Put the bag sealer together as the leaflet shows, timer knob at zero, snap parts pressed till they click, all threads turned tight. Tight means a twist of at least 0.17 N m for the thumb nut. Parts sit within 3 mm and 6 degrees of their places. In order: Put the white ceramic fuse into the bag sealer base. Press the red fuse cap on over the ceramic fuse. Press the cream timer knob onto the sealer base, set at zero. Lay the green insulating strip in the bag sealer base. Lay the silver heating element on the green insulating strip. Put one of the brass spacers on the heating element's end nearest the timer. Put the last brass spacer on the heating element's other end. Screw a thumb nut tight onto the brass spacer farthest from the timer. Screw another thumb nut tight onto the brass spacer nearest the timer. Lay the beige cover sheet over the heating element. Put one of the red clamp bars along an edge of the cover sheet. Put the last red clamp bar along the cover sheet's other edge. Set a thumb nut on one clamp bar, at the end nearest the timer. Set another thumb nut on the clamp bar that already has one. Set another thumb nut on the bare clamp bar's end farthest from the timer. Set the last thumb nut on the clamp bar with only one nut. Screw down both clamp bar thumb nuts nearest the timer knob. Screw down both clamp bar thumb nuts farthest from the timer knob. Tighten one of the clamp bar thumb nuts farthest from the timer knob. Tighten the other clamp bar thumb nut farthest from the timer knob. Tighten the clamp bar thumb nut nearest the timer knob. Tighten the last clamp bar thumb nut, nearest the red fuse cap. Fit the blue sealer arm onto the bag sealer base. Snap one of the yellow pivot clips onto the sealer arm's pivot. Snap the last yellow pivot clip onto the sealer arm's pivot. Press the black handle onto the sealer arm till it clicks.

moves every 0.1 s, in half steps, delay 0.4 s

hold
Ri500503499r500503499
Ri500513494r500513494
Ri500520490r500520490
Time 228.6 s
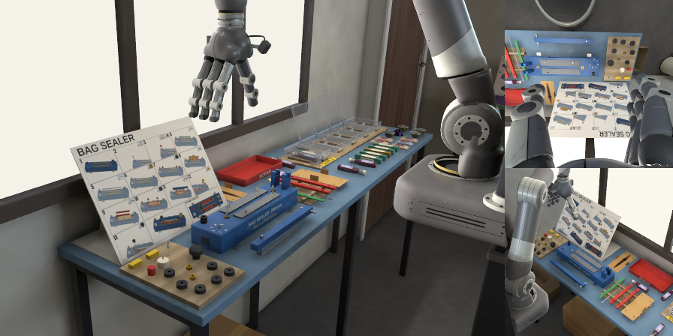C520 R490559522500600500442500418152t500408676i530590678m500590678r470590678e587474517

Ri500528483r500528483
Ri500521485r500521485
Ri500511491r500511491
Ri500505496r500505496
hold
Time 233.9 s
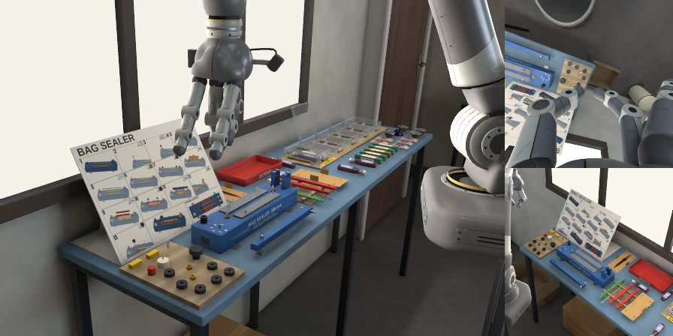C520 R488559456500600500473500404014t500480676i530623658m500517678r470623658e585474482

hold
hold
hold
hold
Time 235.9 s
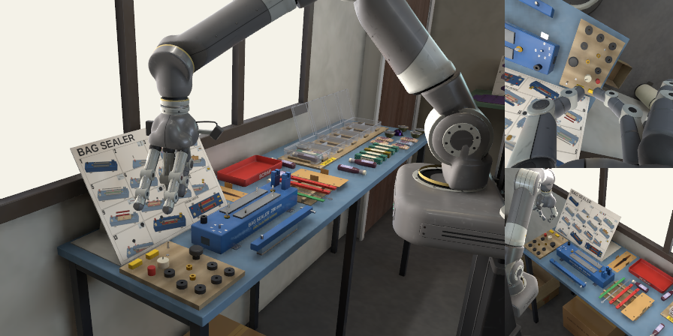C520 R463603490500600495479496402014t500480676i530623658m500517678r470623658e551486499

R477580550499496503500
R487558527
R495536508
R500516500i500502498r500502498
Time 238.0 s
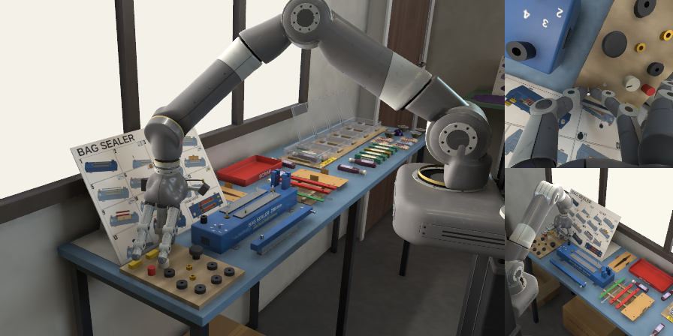C520 R453642510499600493483493402003t500485676i530622659m500511679r470622659e531512513

Ri500494505r500494505
R500490500i500494505r500494505
R500478500i500492505r500492505
R500468500i500497502r500497502
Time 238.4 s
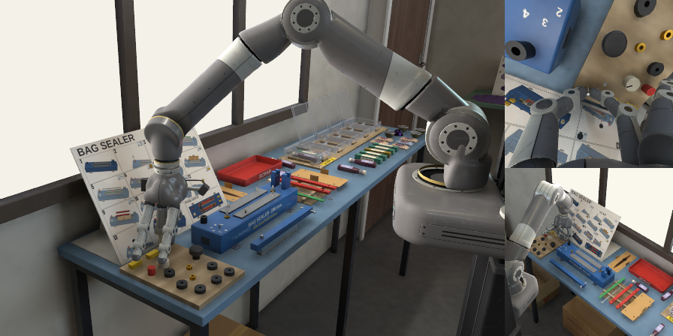C520 R453642510499600493484493402002t500485676i530620661m500510678r470620661e531512513

R504464502i500498501r500498501
R514462510i500496503r500496503
R523460518
R526466519
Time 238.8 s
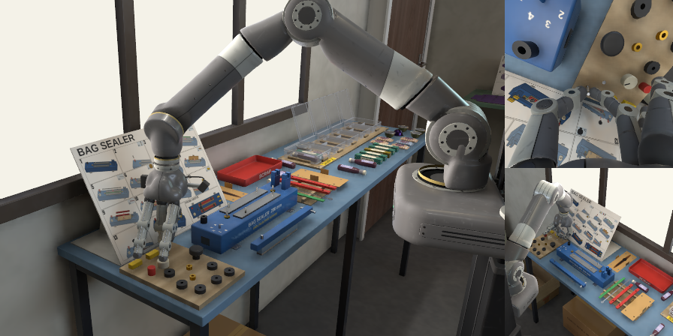C520 R453639510499600494484493402002t500485676i530610668m500510678r470610668e532510513

R520476513i500500499r500500499
R509490506499500498500
Ri500501499r500501499
Ri500496502r500496502
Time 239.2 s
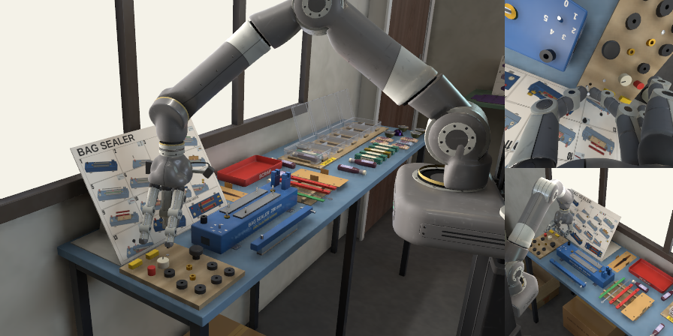C520 R457631512498600494484493402002t500485676i530607671m500510678r470607671e537504513

hold
R502498499
R500486500
R504474502
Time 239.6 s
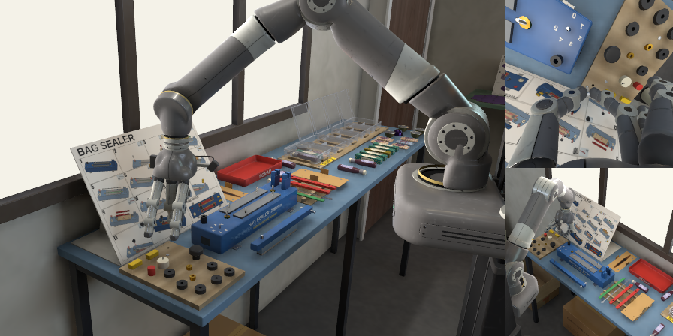C520 R459629514499600493484493402002t500485676i530607670m500510678r470607670e539502514

R522464517
R544464532
R560480542
R565500546
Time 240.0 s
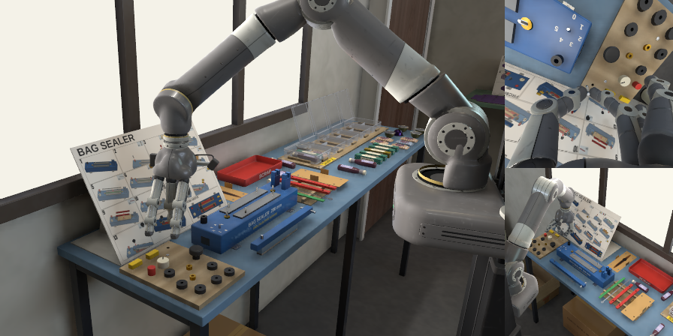C520 R459626514499600493484493402002t500485676i530603672m500510678r470603672e541500514

R546510535
R523510518
R510506505
R504502502
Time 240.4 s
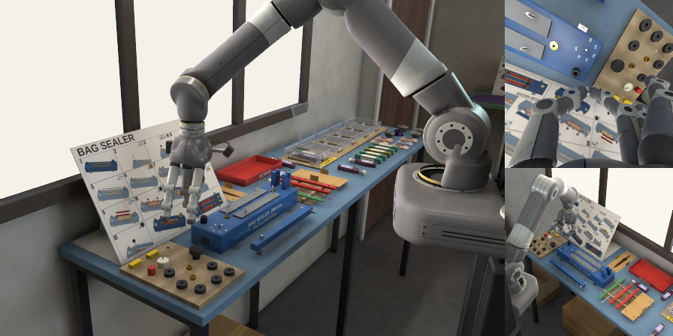C520 R471621522498600493484493402002t500485676i530603672m500510678r470603672e550493517

hold
hold
hold
R500506500
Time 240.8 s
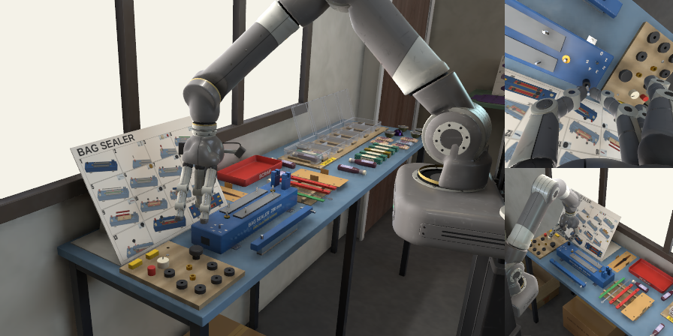C520 R474623525499600493484493402002t500485676i530603672m500510678r470603672e551492519

R498512501498500501500
R498516501
R500520500
R500520500
R500514500
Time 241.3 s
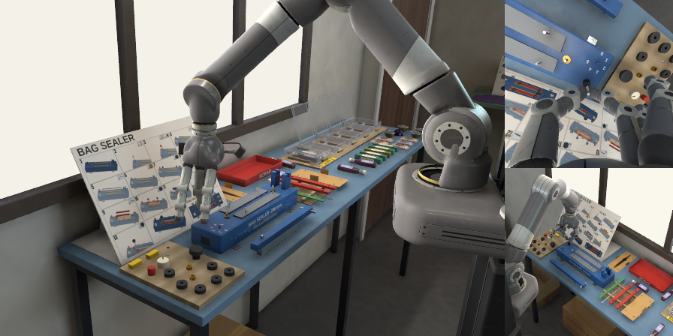C520 R474623525499600493484493402002t500485676i530603672m500510678r470603672e551492519

R500506500501500502500
hold
hold
hold
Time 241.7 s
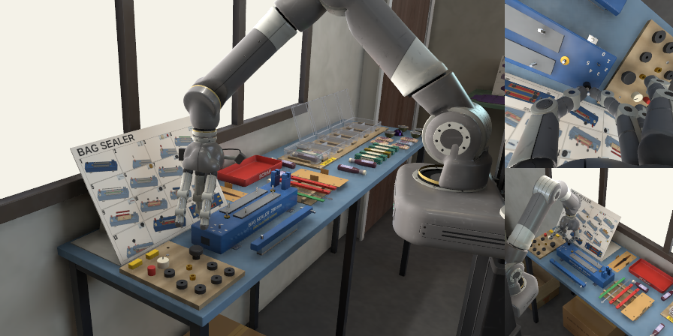C520 R474628525499600492483492402002t500485676i530603672m500510678r470603672e549494520

Rt500504499m500495499
R500500500t500501500m500498500
Rt500499500m500501500
Rt500498500m500502499
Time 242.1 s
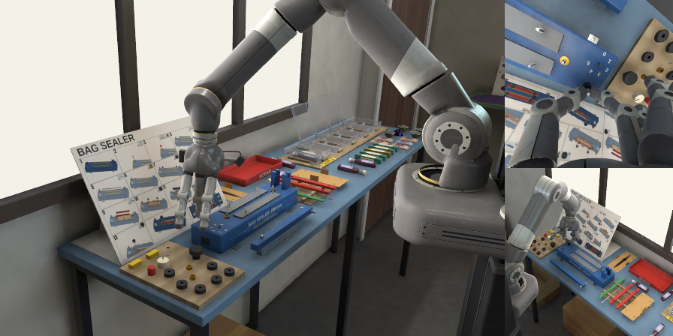C520 R474628525498600493484493402002t500485676i530603672m500510678r470603672e549494520

Rt500496500m500503499
Rt500495500m500504500
Rt500494500i500511494m500505500r500511494
Rt500497500i500515491m500504500r500515491
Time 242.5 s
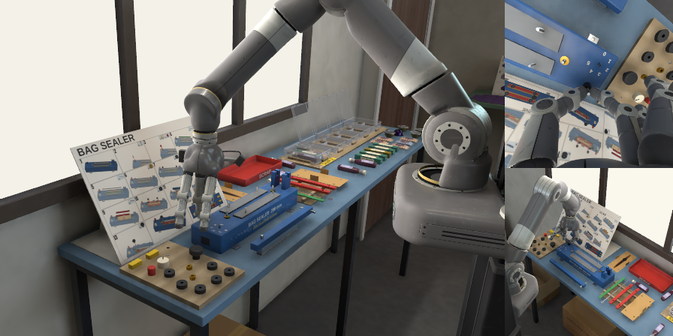C520 R474628525498600493484493402003t500485676i530603672m500511679r470603672e549494520

Rt500499500i500515489r500515489
Rt500501500
R500498500i500505496r500505496
R500488500i500508493r500508493
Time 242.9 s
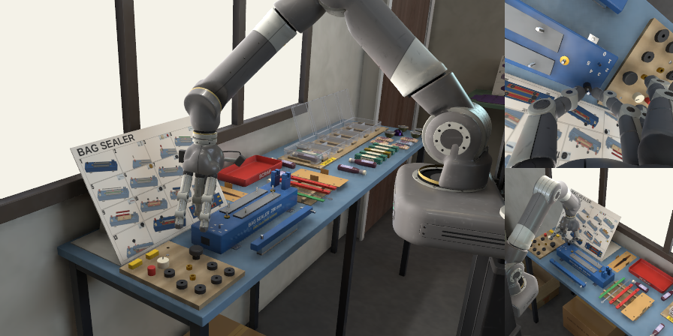C520 R474628525498600493484493402014t500479676i530609669m500516678r470609669e549494520

R499472498t500496500m500504500
R498454494500498500500t500494500i500505496m500507500r500505496
R491446482500492500500i500505496r500505496
R473478451502480499500
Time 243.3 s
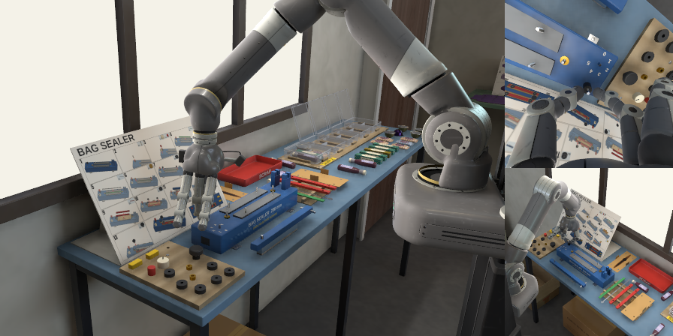C520 R474628525498600493484493402015t500479676i530616664m500518678r470616664e549494520

R455518417502468499500
R444542400502462499500
R444542400502460499500
R447540401503460501500
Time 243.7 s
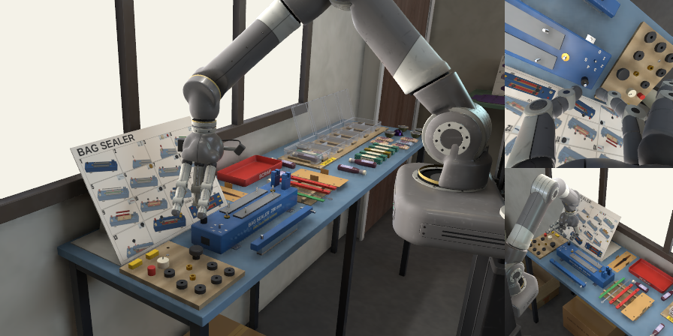C520 R473619523498600493486493401025t500475676i530623658m500523678r470623658e552491518

R447540401503460501500
R452538410503464501500
R460532426501470502500
R475522449499480503500
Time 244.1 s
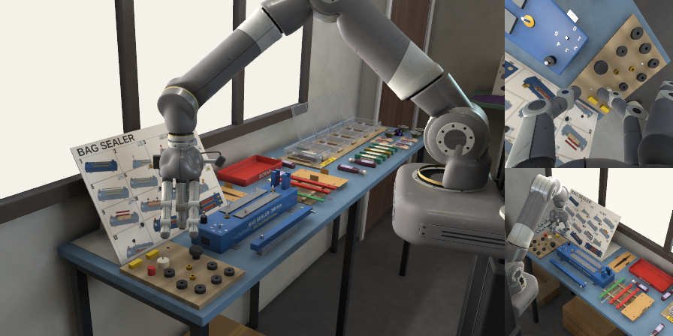C520 R462626503501600494514494401028t500474676i530623658m500525678r470623658e541499512

R487516473499490503500
R495508492
R498504497
hold
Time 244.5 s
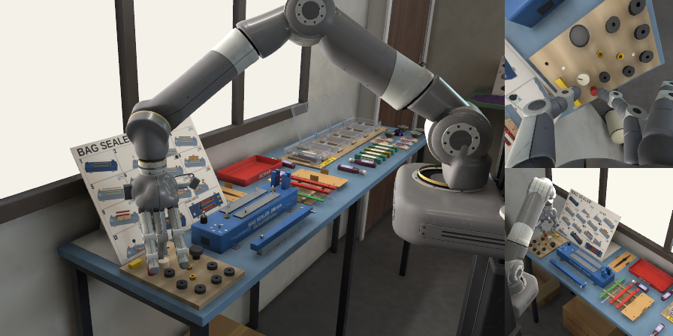C520 R451634482503600496542495409028t500474676i530623658m500525678r470623658e529511503

hold
hold
R500510500
R499522498
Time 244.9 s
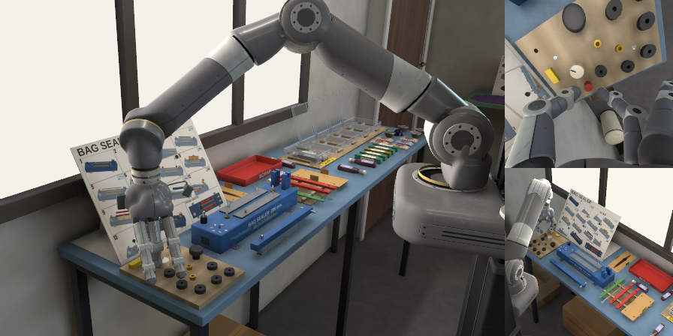C520 R450636480502600496544496410028t500474676i530623658m500525678r470623658e528512502

R499528498
R500524500t500504500m500495500
R501514502500498500500t500505500
R500504500t500505500m500495500
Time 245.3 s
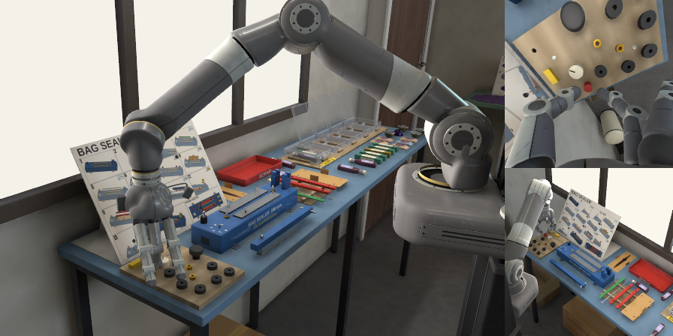C520 R450638480502600496544496410028t500474676i530623658m500525678r470623658e528513502

Rt500505500m500495500
Rt500501500i500501499m500498500r500501499
Rt500508497i500499500m500487495r500499500
Rt500518492i500497503m500472486r500497503
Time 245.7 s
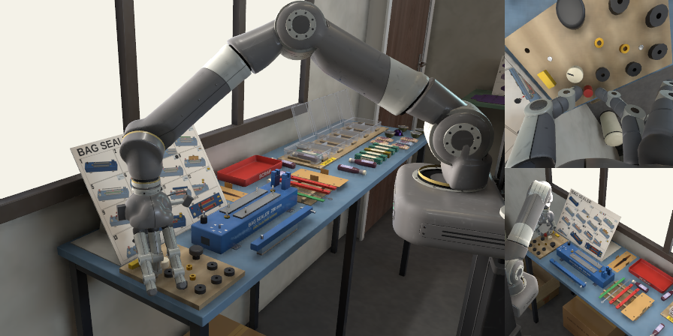C520 R450642480502600496545495411021t500477676i530623658m500521678r470623658e526516502

Rt500528486i500494505m500460477r500494505
Rt500527487i500493505m500462479r500493505
R500498500t500528486i500492506m500460476r500492506
R500490500i500492506r500492506
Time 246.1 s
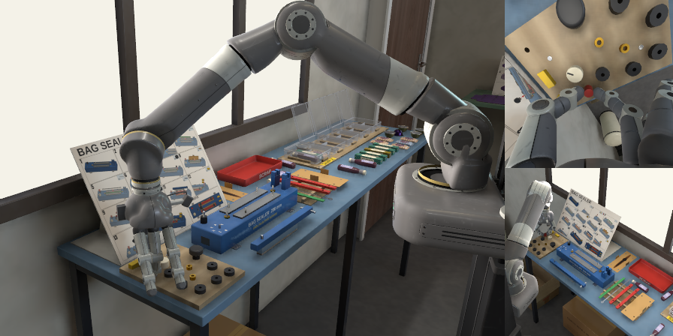C520 R450642480502600496545496411013t500480676i530621661m500516677r470621661e526516502

R502476503t500527487i500492505r500492505
R510458515i500495503m500460477r500495503
R515446528
R522452543t500526487i500496502r500496502
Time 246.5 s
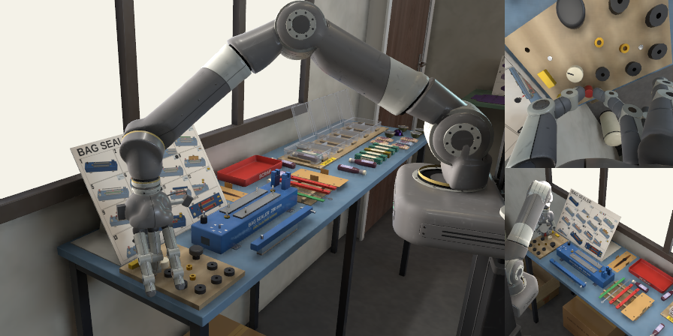C520 R450642480502600496545496411011t500482675i530612667m500516677r470612667e526515502

R528466551
R524480542i500495503m500461477r500495503
R514490526i500495502m500461478r500495502
R506496513
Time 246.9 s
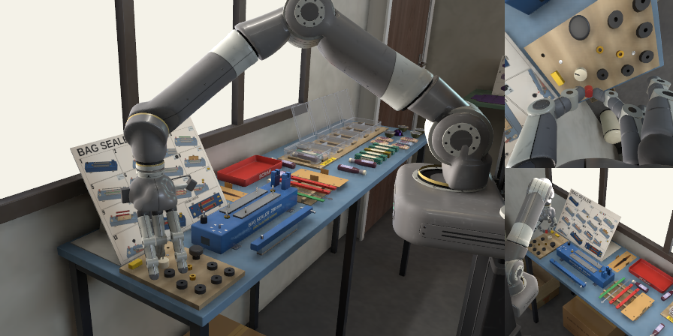C520 R453631486501600496545496411011t500482675i530606671m500516677r470606671e532507505

R502500503
Ri500496502r500496502
hold
R500498500
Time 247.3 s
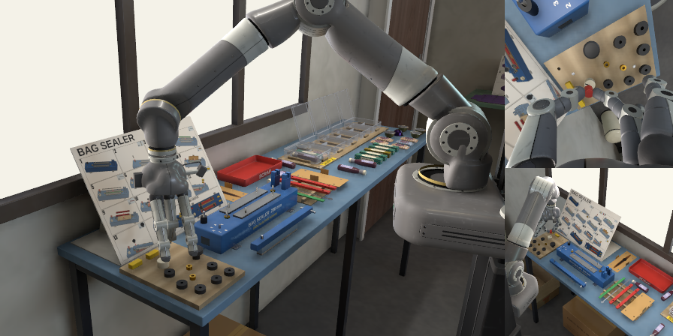C520 R456628492502600496545496411011t500482675i530599674m500516677r470599674e536504508

R502486503
R507474515
R523470544
R541474576
R552476597
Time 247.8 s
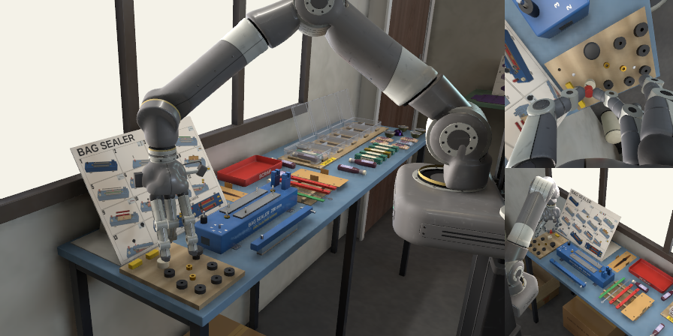C520 R456628492502600496545496411011t500482675i530595676m500516677r470595676e536504509

R555478602
R554484596e544472529
R546492584e536480522
R528508551e515496519
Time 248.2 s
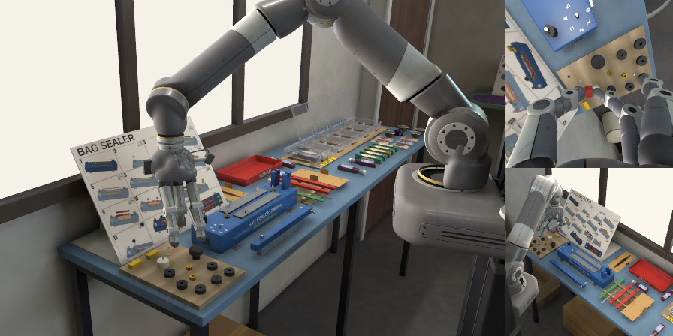C520 R461623501502600496545496411011t500482675i530595676m500516677r470595676e542498513

R510524520e498508511
R501522502e492508503
Re496504500
R500500500
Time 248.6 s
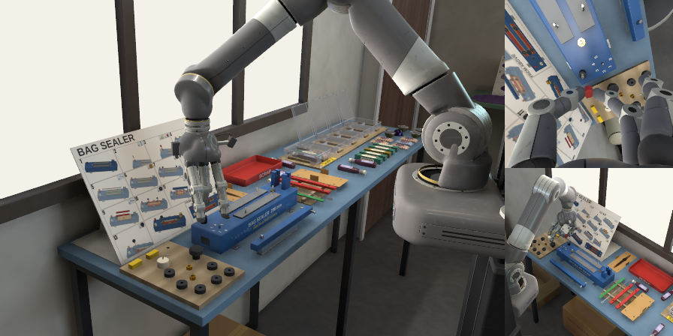C520 R473619522501600496545496411011t500482675i530595676m500516677r470595676e552492520

hold
hold
hold
R501502502
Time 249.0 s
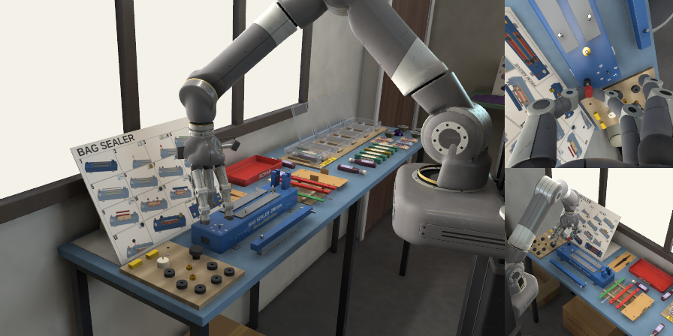C520 R474623525502600496545495411011t500482675i530595676m500516677r470595676e551493522

R499506503
R499514503
R500516500
R500514500
R500510500
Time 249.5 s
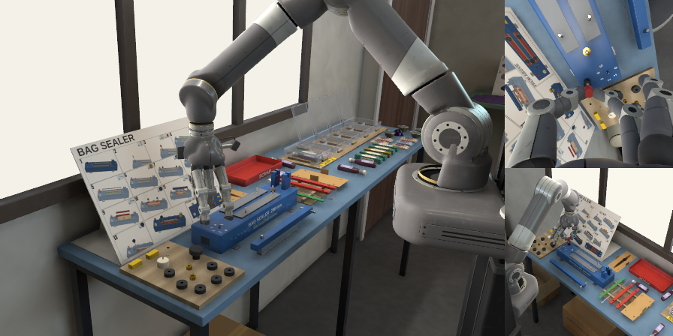C520 R474623525502600496545496411011t500482675i530595676m500516677r470595676e551494522

R500510500
R502508499t500527487m500460477
R500508500
R500510500t500527486m500459476
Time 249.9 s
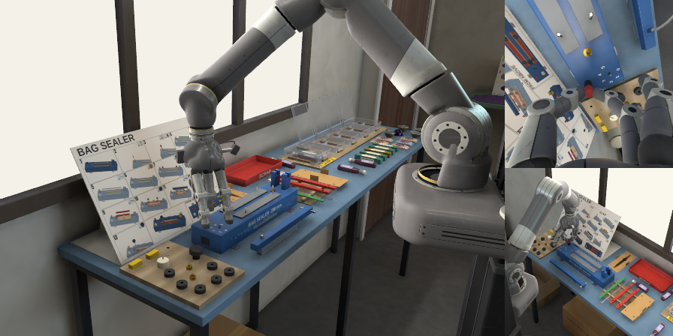C520 R474626525502600496545496411011t500482675i530595676m500516677r470595676e550495523

R502512499
R502514499t500527486
R501514497
hold
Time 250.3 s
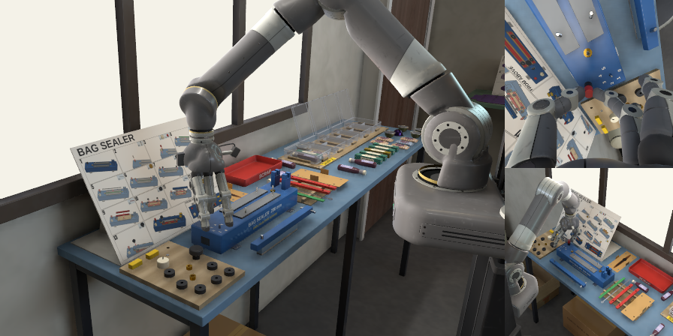C520 R474627525502600496545496411011t500482675i530595676m500516677r470595676e549496523

R501512497
hold
hold
R502504499
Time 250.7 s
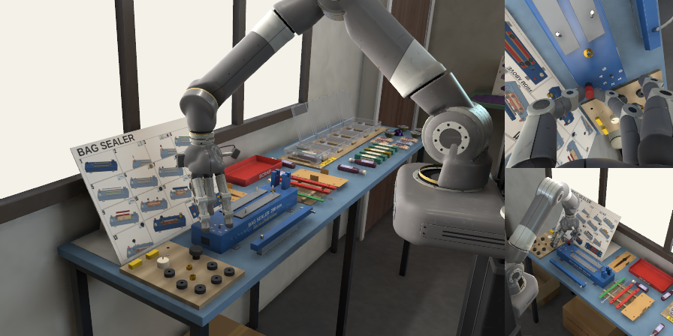C520 R474628525502600496545496411010t500483674i530595676m500516677r470595676e548496523

R502496499
R501490497
R501486497
hold
hold
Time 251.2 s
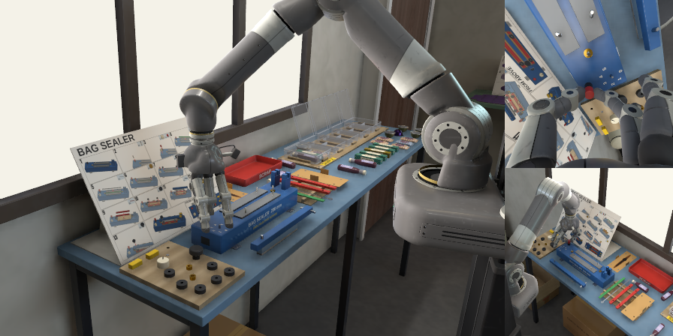C520 R474628525502600496545496411010t500483674i530595676m500516677r470595676e549496523

hold
R499492498t500514494m500477490
Rt500500499m500499500
R502478499t500498500m500501500
R500464496501502502500t500501500m500500499
R490464480501514502500t500499500m500501499
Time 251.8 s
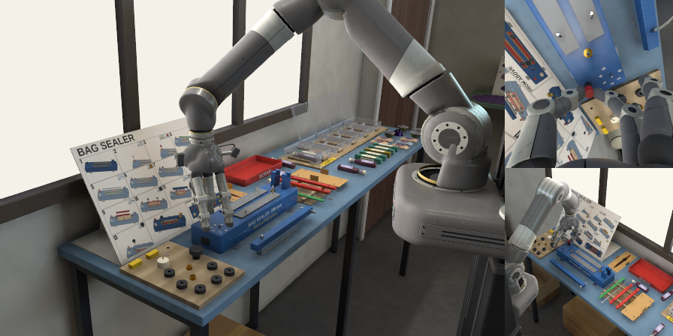C520 R474628525502600496545495411011t500482674i530595676m500516677r470595676e549496523

R476478458500528500500t500491500i500512493m500509500r500512493
R461508430502546499500t500489501i500517491m500511501r500517491
R452538410502560499500i500517490m500509501r500517490
R448552403502564499500t500494501i500516489r500516489
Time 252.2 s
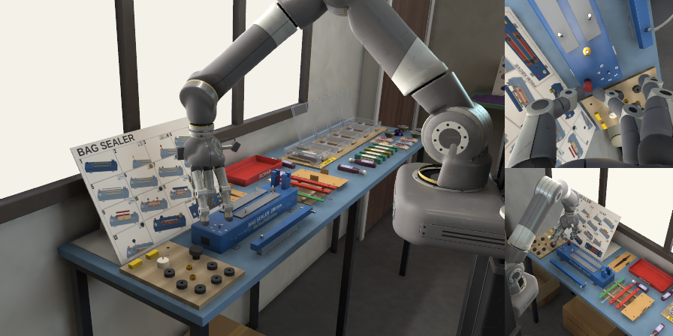C520 R474622524501600496543496410013t500481674i530595676m500517677r470595676e551494522

R447550406503562501500i500513490m500503500r500513490
R454542416501556502500i500510492r500510492
R463536431501546502500i500506495m500501500r500506495
R478526457501530502500
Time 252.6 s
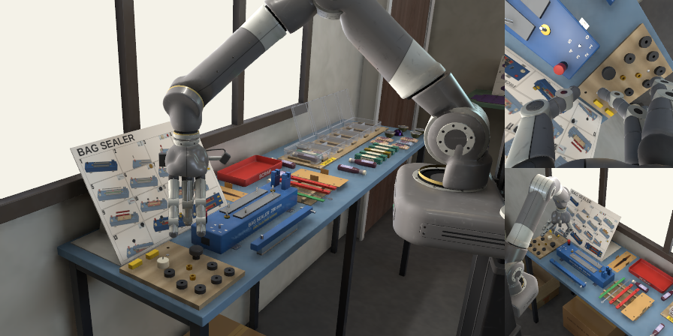C520 R463627505501600497500497400033t500471675i530614666m500527678r470614666e541498510

R488518477501516502500
R495510492
R498504497498500501500
hold
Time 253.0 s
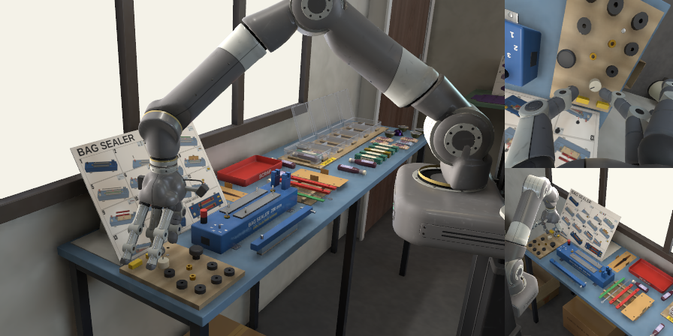C520 R455635491500600498468498405036t500469676i530624658m500529678r470624658e534504500

hold
hold
R501510497
R500522496
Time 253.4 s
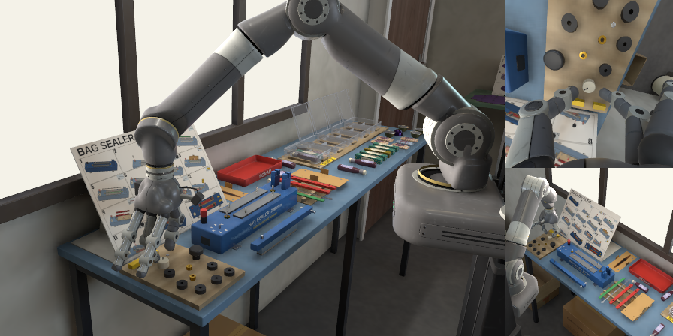C520 R454637489499600498463498407037t500469676i530624657m500529678r470624657e532506498

R501526497
R500524500t500504500m500496500
R500514500m500495500
Rt500505500m500495500
